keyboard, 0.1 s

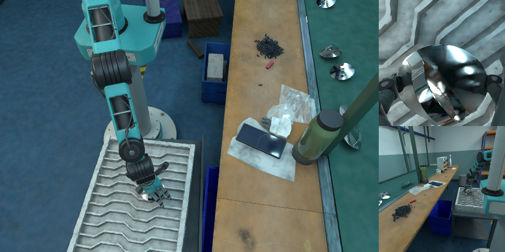R -133 1003 371, 8 100 5, 73 -2 -68, 74, tips 0 -49 121, 19 66 122, 0 40 123, -19 66 122. Camera 1585, 0 83 55, 100 0 0

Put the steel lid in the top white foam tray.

> x15
